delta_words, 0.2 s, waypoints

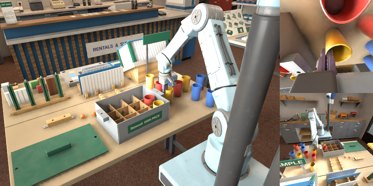R 123 574 1019, 1 100 0, 81 -1 58, 2. Base. Camera 661, -1 50 87, 100 3 0

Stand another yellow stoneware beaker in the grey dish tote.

R up 25 tipaway 0 close 2
